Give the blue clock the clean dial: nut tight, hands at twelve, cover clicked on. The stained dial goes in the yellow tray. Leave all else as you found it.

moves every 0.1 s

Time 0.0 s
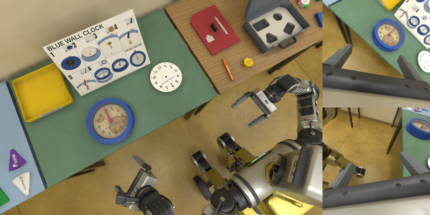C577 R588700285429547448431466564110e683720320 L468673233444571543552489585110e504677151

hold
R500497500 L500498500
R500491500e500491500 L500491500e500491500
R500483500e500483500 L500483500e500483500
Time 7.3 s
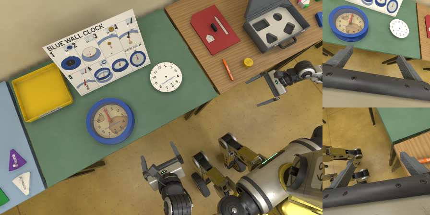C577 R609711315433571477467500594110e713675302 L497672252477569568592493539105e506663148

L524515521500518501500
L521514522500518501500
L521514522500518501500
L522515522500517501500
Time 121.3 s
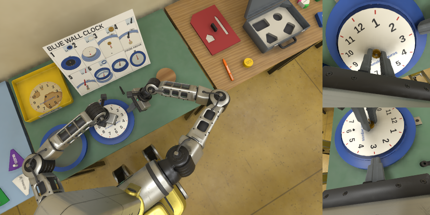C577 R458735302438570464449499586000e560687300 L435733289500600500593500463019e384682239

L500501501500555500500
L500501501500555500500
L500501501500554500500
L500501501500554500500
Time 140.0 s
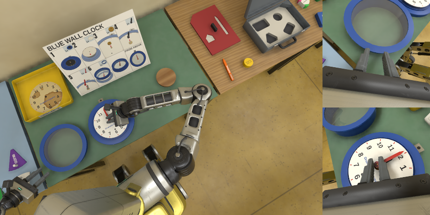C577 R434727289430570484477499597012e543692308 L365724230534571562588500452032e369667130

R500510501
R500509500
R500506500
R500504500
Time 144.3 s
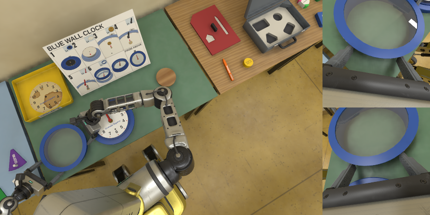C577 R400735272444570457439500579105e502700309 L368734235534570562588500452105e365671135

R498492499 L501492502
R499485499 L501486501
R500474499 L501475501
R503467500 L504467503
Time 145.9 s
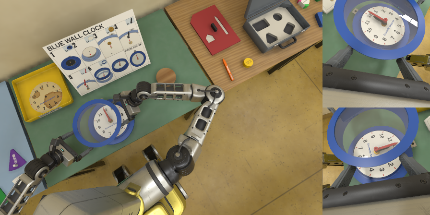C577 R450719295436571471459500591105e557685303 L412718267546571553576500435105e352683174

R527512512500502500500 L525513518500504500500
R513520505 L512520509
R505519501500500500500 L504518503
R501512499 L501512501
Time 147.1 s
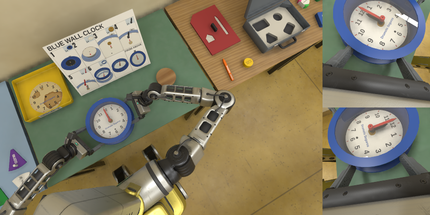C577 R458730298435571473461500592105e564684298 L419730271548571551573500432105e353689183

R505501502 L496500496
R510491505 L493490493
R509477505500499500500 L493477493500501500500
R502469503500497500500 L497470499500503500500
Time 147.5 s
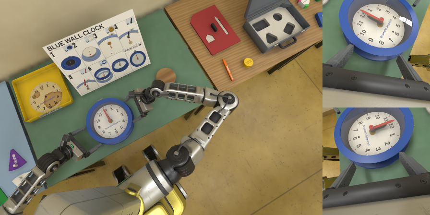C577 R461724300435571472460500591105e566682297 L416723269548571551573500431105e352687179

R488480501500493500500 L503481511500507500500e499492517
R477496499499489500500e472512519 L509496522500511500500e501500530
R478502498499490500500 L509503521500510499500
R486502499500494500500 L506502512500506499500
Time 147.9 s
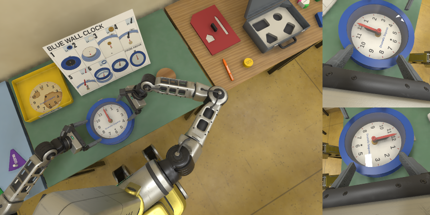C577 R453721300440570463448500585105e557685303 L420721276555571544563500422105e353686189

R494501499 L503501505501503500500
hold
hold
hold
hold
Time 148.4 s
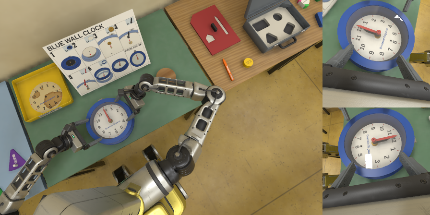C577 R452721300440571462447500585105e555686304 L420721277556570544561500421105e353687191

R500505500 L500504500
R501509499 L499507499499499500500
R501509499 L499507499
R500506500 L500506500
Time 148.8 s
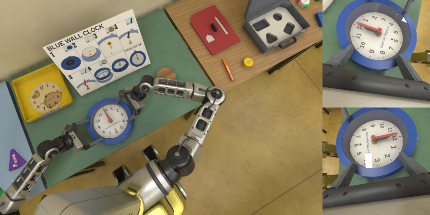C577 R452724299440570462447500585105e556687304 L420724277556571544562500422104e354687190

R500505501 L500505500
R500506501 L500506500
R500507500 L500507500
R500506500 L500506500
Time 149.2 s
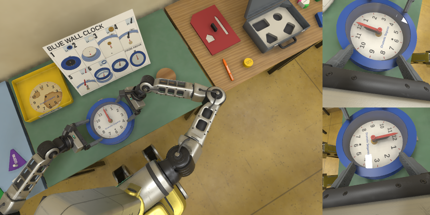C577 R452724299439570462447500585105e556687303 L420724277556570545562500422104e354688190

R500502500 L500501500
R500497500 L500497500
R500493500 L500493500
R500490500 L501490500
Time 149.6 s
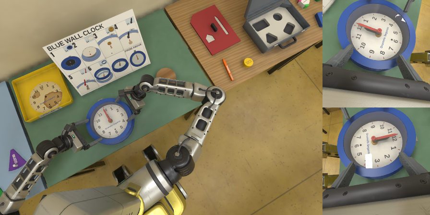C577 R452722299440570462447500585105e556687304 L420722277556571544562500422105e353687190

R500493500 L501493500
hold
hold
hold
R502495502 L497495498
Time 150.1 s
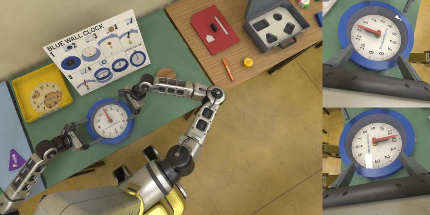C577 R452721299440571462447500585105e555686304 L420721277556571544562500422105e353687191

R506488504 L494488496
R511478507 L490478492
R515470510 L486469488
R517465511 L484465487
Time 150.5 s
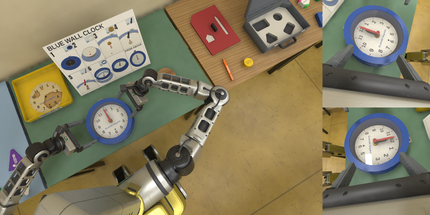C577 R457712302440571462447500585105e558683303 L415711274555571544562500422105e352683186

R517466510 L485467488
R512475508 L489475491
R507485505 L493484494
R503493503 L497493498
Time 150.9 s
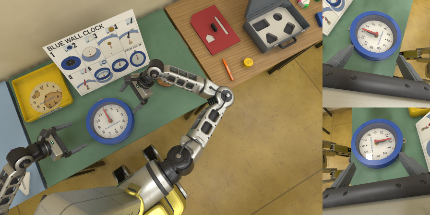C577 R462701306440571462447500585105e561679301 L411701270555571544562500422105e351678181

L499498500
hold
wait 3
R500501499
hold
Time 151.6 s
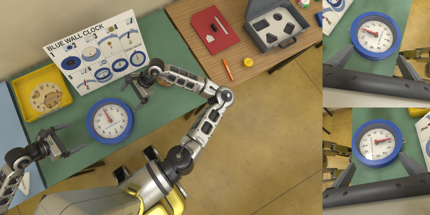C577 R463700306440571462447500585105e561679301 L410700269556571544562500422105e351678181

hold
hold
hold
hold
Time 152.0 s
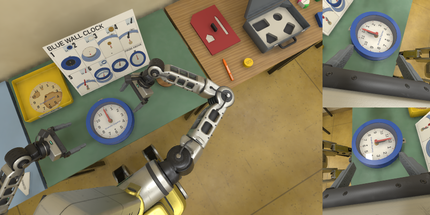C577 R463700306440571462447500585105e561679301 L410700269556571544562500422105e351678181

hold
hold
hold
hold
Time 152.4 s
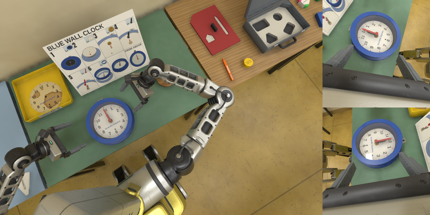C577 R463700306440571462447500585105e561679301 L410700269556571544562500422105e351678181

done
